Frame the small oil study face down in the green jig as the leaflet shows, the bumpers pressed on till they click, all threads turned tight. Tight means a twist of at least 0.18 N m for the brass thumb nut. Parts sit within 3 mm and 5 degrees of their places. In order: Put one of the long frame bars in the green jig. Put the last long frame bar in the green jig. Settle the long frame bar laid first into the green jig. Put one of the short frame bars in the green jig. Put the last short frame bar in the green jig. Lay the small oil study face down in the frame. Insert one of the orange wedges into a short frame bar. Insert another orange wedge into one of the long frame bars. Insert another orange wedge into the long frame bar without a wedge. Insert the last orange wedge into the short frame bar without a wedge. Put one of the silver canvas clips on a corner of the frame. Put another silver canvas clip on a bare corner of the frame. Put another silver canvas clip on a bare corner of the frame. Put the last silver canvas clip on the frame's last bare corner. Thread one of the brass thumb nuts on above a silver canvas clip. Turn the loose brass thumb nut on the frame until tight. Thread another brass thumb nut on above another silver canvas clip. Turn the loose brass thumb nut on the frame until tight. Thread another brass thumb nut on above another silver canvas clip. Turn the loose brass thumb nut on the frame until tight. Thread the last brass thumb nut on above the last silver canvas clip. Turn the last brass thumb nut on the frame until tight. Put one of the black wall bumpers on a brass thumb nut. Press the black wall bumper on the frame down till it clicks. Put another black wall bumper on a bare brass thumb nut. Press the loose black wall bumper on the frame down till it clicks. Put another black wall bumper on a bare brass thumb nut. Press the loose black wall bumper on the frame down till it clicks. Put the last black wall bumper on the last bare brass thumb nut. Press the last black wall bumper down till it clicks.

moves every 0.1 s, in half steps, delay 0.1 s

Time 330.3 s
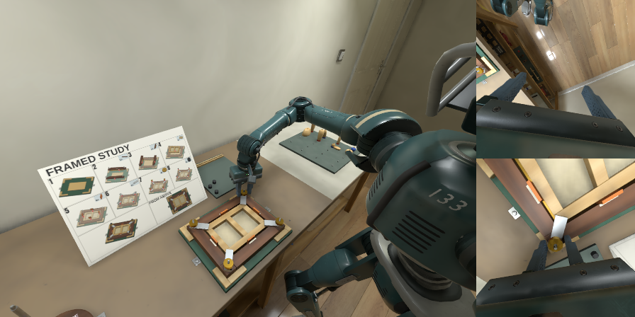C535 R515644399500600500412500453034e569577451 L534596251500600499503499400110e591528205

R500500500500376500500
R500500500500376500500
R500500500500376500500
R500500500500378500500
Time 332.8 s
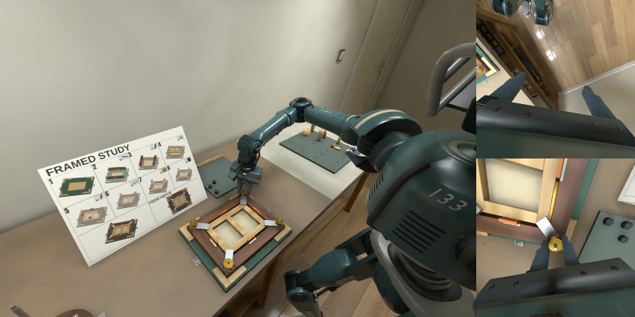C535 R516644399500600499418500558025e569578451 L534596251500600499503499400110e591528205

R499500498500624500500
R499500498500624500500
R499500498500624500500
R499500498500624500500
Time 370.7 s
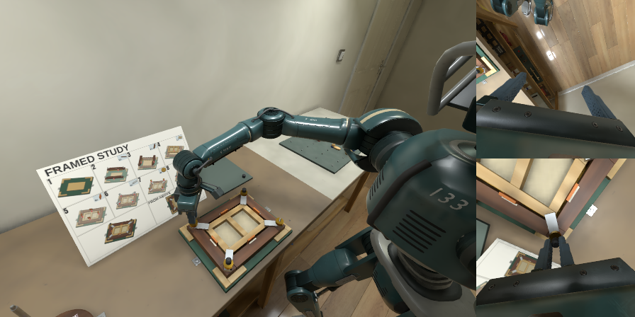C535 R474639361500600499493499400015e532573407 L534596251500600499503499400110e591528205

R500506500
hold
hold
R500502500500500500510
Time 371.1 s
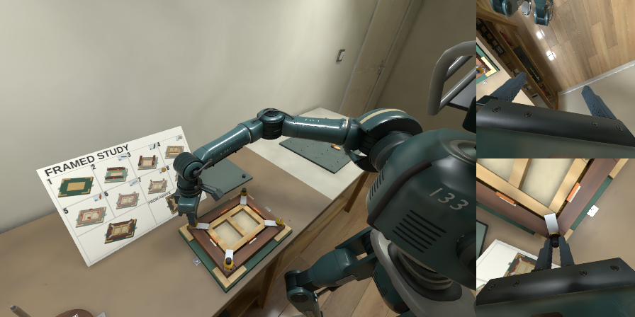C535 R474640361500600499493499400015e532574407 L534596251500600499503499400110e591528205

R500502500500500500509
hold
hold
R500494500
R500484500
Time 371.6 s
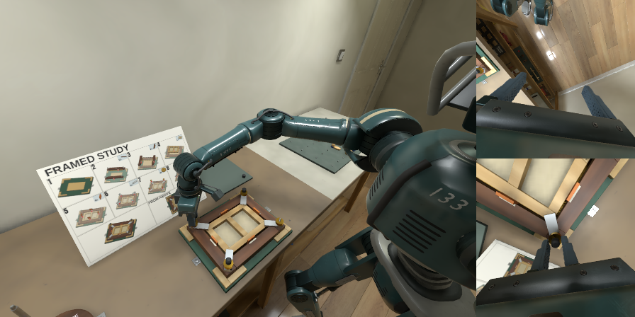C535 R474640361500600499493499400024e532574407 L534596251500600499503499400110e591528205

R500480500
R500484500
R500492500
R500496500
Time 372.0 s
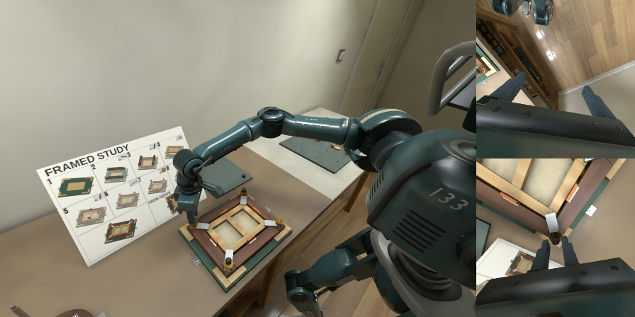C535 R474637361500600499493499400024e532572407 L534596251500600499503499400110e591528205

hold
R500498500500500500476
R500500500
hold
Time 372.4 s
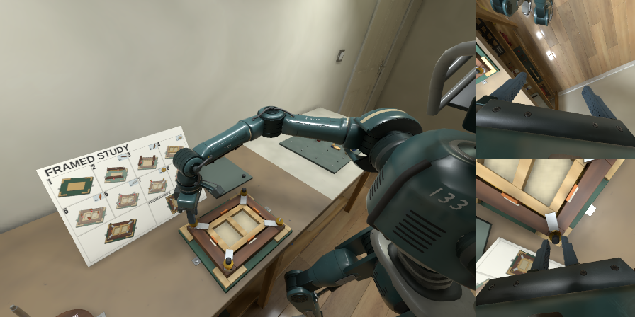C535 R474636361500600499493499400017e532572408 L534596251500600499503499400110e591528205

hold
hold
hold
hold
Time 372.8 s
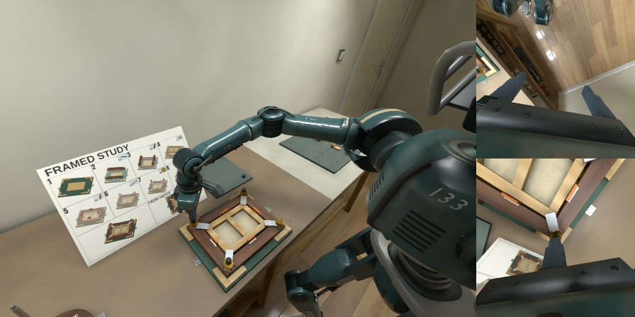C535 R474636361500600499493499400000e532572408 L534596251500600499503499400110e591528205

R500508500
R500518500
R500522500
R500526500
R500528500
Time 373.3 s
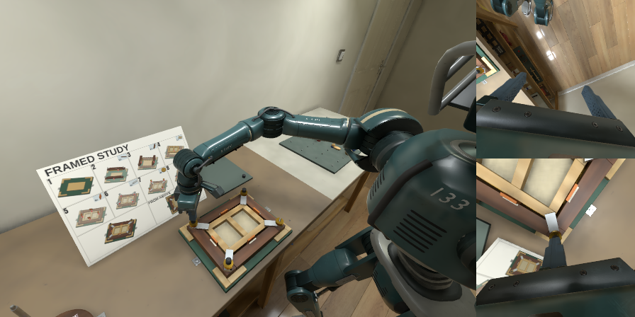C535 R474637361500600499493499400000e532573407 L534596251500600499503499400110e591528205

R500530500
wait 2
R500516500
R503502503500500500510
R510486515500502500507e507482521 Le501500502
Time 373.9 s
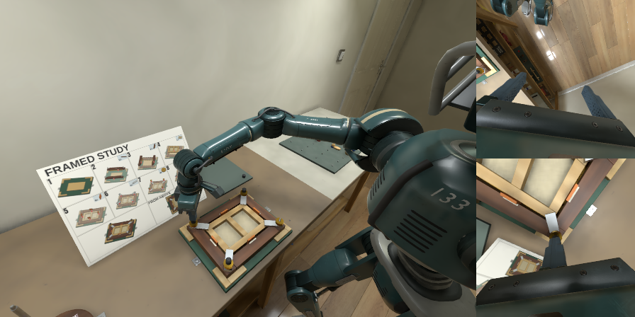C535 R474637361500600499493499400002e532573408 L534596251500600499503499400110e591528205

R520474533500504500511
R535476562500506500500
R553492589500508500516
R563508608500510500500
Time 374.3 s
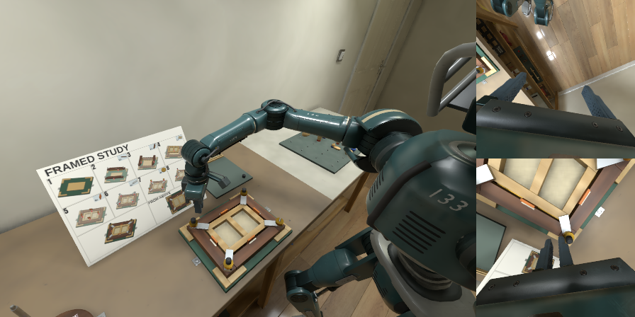C535 R481634372500600499489499401022e538569421 L534596251500600499503499400110e591528205

R570514616499512498507
R574516621500512497500
R574516621502512499500
R572516619502512499500
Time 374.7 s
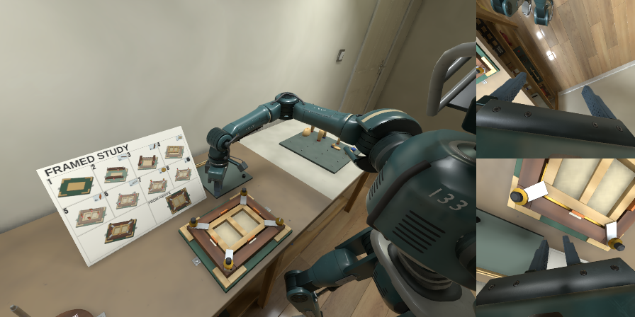C535 R494636394500600499482499402029e551569437 L534596251500600499503499400110e591528205

R571516618500512500500
R567516613500512500500
R564516606502510499500
R553516589500508497500
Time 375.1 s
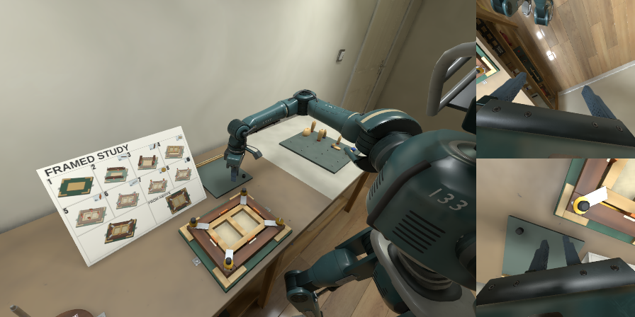C535 R508639418499600499473499404029e571570453 L534596251500600499503499400110e591528205

R544516572500508497500
R532516554500506500500
R522516539501504502500
R515516524
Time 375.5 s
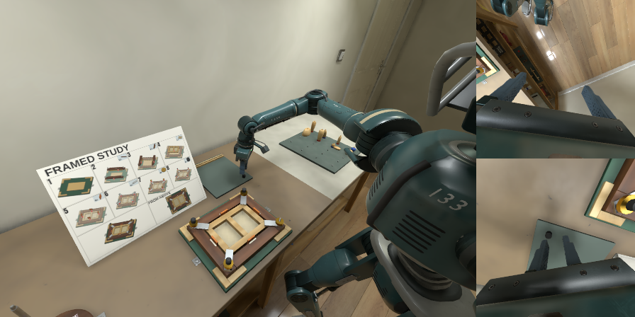C535 R516643433499600500469499405029e585571458 L534596251500600499503499400110e591528205

R510514515502502499500
R504510507
R500508503
hold
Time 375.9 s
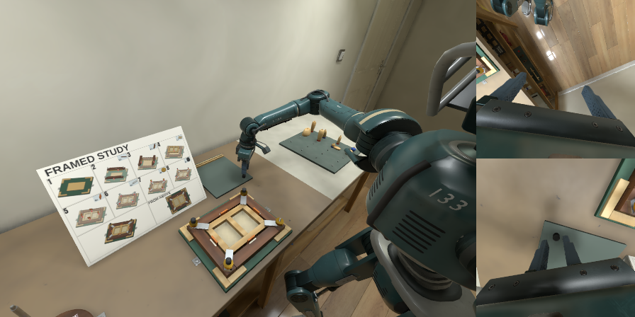C535 R518646435500600500468500405029e587571458 L534596251500600499503499400110e591528205

hold
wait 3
R499508498
R499518498
R497528500
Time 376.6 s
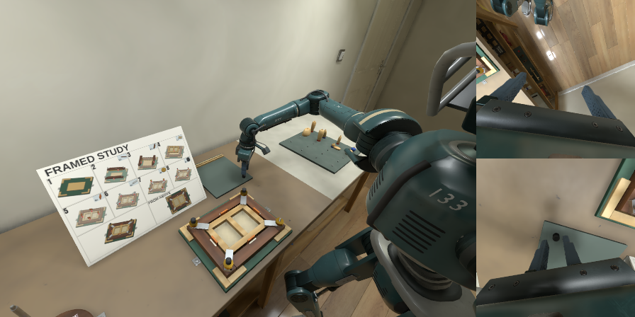C535 R518646435500600500468500405029e587571458 L534596251500600499503499400110e591528205

R497530500
R498524501
R500518500
hold
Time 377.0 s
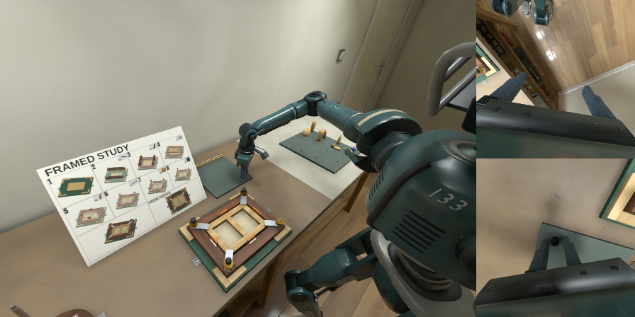C535 R517652435500600500467500405029e585573458 L534596251500600499503499400110e591528205

hold
hold
R500500500498500501478
hold
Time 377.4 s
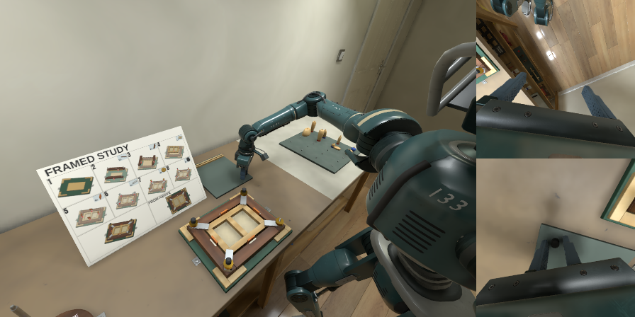C535 R517653435500600500468500405028e585573458 L534596251500600499503499400110e591528205

hold
hold
hold
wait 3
R502488496
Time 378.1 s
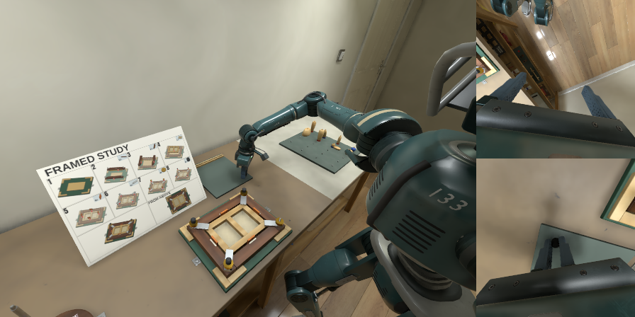C535 R517653435499600500468499405015e585573458 L534596251500600499503499400110e591528205

R505476488
R515466464
R524462438
R534464410e496490501
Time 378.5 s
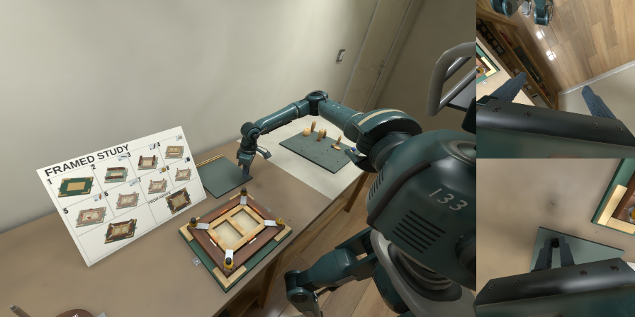C535 R520647428499600500468500405015e587572458 L534596251500600499503499400110e591528205

R542468388e483492496
R549472377e470494491
R550474376499500498500
R551472373
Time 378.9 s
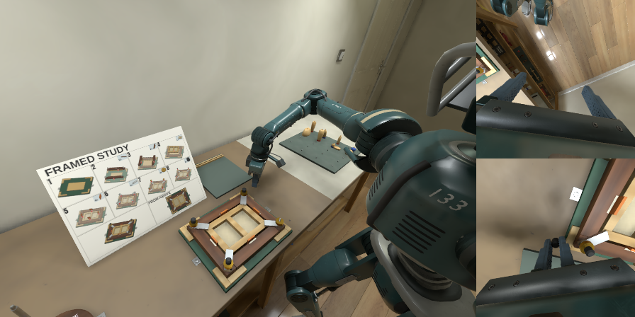C535 R529641407499600500468500405015e584570457 L534596251500600499503499400110e591528205

R549472374
R547474381
R542478393e415494453
R536484408e422492453
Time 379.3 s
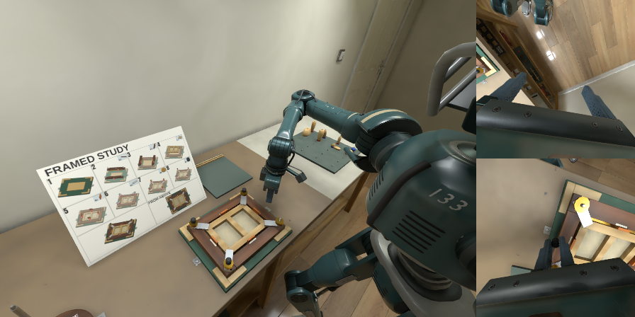C535 R540635379500600500468500405015e565570449 L534596251500600499503499400110e591528205

R530492426e435498453
R521498447e451502460
R515504462e465500470
R508506475e478502479
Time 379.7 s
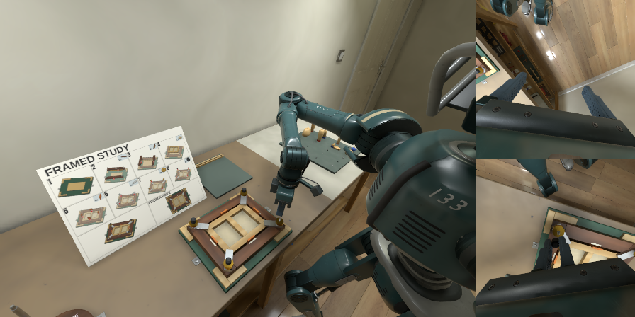C535 R545634367500600500468500405015e554569441 L534596251500600499503499400110e591528205

R506506485
R502508493
R502508499
hold
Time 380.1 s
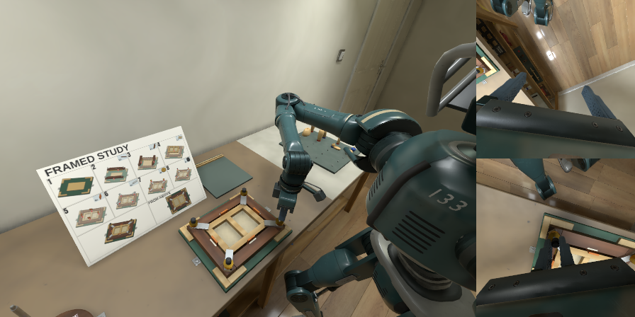C535 R546636365500600500468500405015e552570439 L534596251500600499503499400110e591528205

hold
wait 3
R497502503
R497504505
R496504508
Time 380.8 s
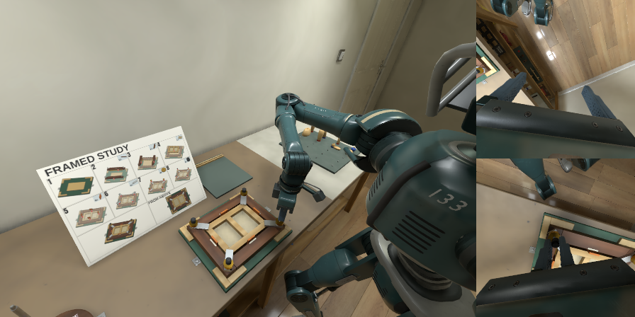C535 R545636365500600500468500405015e552570439 L534596251500600499503499400110e591528205

R498506507
R500508503
R500508500
R499508498
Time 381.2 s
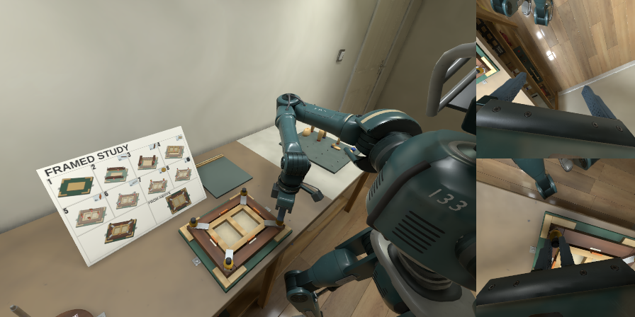C535 R545638366500600500468500405015e553571440 L534596251500600499503499400110e591528205

R502510499
R502510499
R500500500
hold
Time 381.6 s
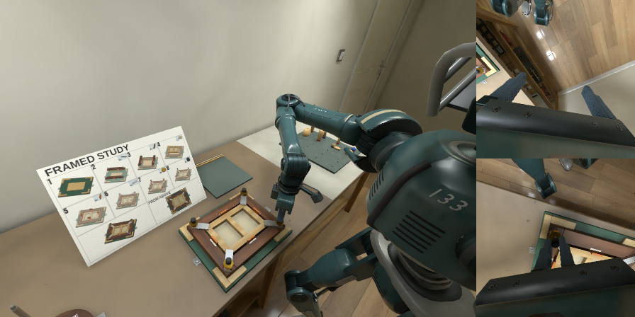C535 R545638366499600500468500405015e553572440 L534596251500600499503499400110e591528205

R500500500
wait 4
R503498500
hold
R503504500
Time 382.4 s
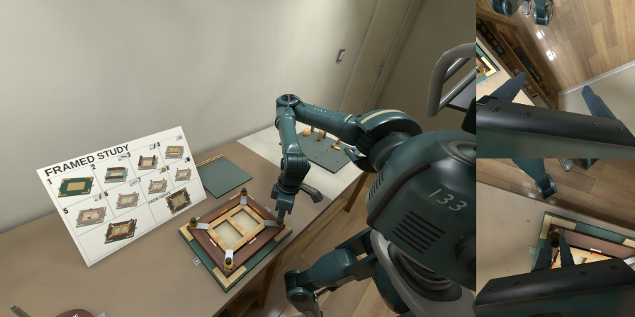C535 R545638366500600500468500405015e553572440 L534596251500600499503499400110e591528205

R502510499
R500510500
R500510500
hold
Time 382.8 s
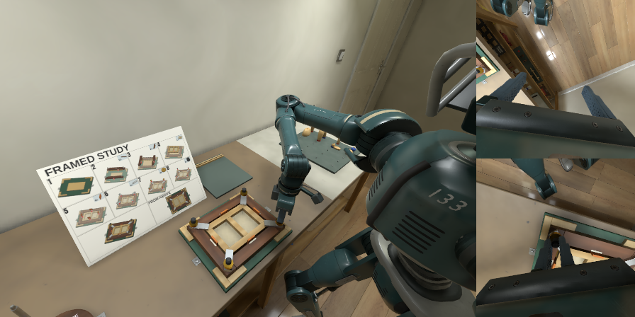C535 R545640366500600500468500405015e553573440 L533596251500600499503499400110e591528205

hold
R500500500500500500510
R500500500500500500509
hold
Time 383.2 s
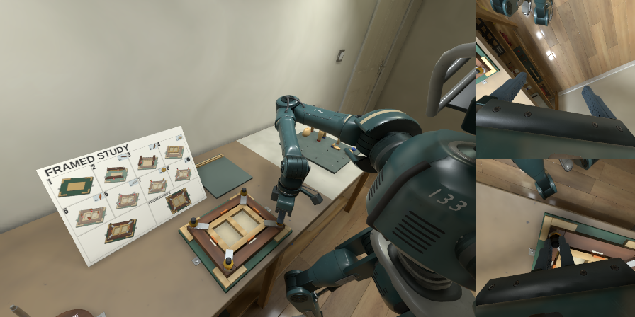C535 R545640366500600500468500405016e553573440 L534596251500600499503499400110e591528205

hold
hold
R500492500
R500482500
R500480500
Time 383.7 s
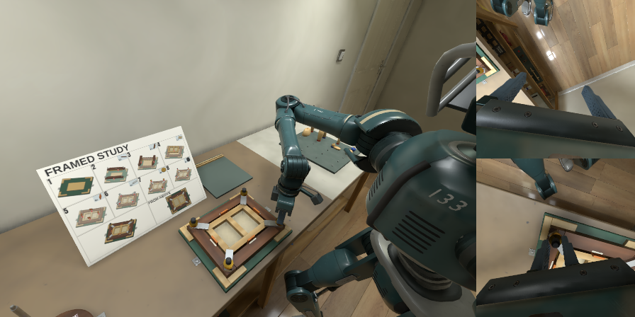C535 R545640366500600500468500405024e553572440 L534596251500600499503499400110e591528205

R500486500
hold
hold
R500500500500500500476
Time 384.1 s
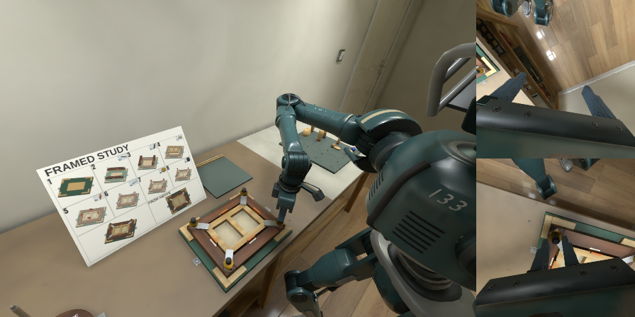C535 R545637366500600500468500405024e553571440 L534596251500600499503499400110e591528205

hold
hold
hold
hold
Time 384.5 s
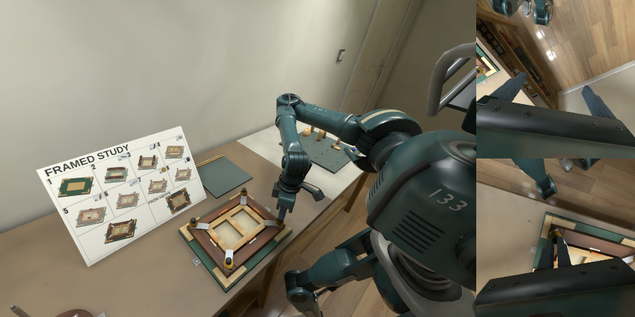C535 R545637366500600500468500405004e553571440 L534596251500600499503499400110e591528205

R500506500
R500516500
R500520500
R500522500
